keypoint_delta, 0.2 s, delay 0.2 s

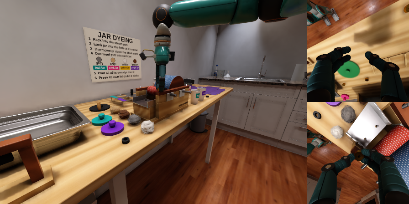R 30 74 442, -1 100 3, 0 -3 100, 13, tips 0 -15 144, 12 16 146, -12 14 146. L -580 75 -194, 8 100 4, -94 9 -32, 34, tips 0 26 146, 12 -25 146, -12 -25 147. Base. Head -46 17. Camera 1084, 0 30 96, 100 0 0

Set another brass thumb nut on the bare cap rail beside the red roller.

R495499502490499517520501478t500534478i500469484m500473486 L500500500t500500500i500499500m500500500 B500500500
